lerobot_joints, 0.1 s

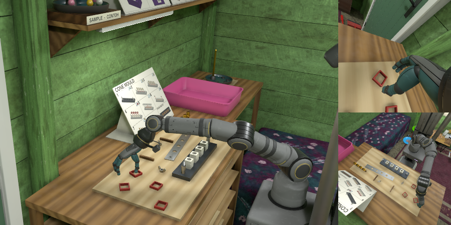R joints -41 56 -44 50 56 54 -38, 629 272 84, -1 0 -100, 78 62 -1, 53, tips 13 7 105, 18 72 106, 4 72 105. Torso joints 425. Base. Camera -1 1325 854, 38 -84 -39, -90 -43 5
{"j1.pos": -40.6, "j2.pos": 55.6, "j3.pos": -43.6, "j4.pos": 50.0, "j5.pos": 56.5, "j6.pos": 53.8, "j7.pos": -37.8, "grip.pos": 65, "thumb_x.pos": 12.6, "thumb_y.pos": 7.0, "thumb_z.pos": 104.6, "index_x.pos": 17.9, "index_y.pos": 72.4, "index_z.pos": 105.6, "middle_x.pos": 3.7, "middle_y.pos": 72.4, "middle_z.pos": 105.2, "t1.pos": 425.1, "forward.pos": 0.0, "left.pos": 0.0, "turn_left.pos": 0.0}

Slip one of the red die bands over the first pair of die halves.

{"j1.pos": -40.9, "j2.pos": 59.5, "j3.pos": -42.2, "j4.pos": 49.7, "j5.pos": 57.1, "j6.pos": 49.0, "j7.pos": -36.6, "grip.pos": 65, "thumb_x.pos": 12.6, "thumb_y.pos": 6.8, "thumb_z.pos": 104.5, "index_x.pos": 17.9, "index_y.pos": 72.2, "index_z.pos": 105.6, "middle_x.pos": 3.7, "middle_y.pos": 72.2, "middle_z.pos": 105.2, "t1.pos": 425.1, "forward.pos": 0.0, "left.pos": -0.1, "turn_left.pos": 0.0}
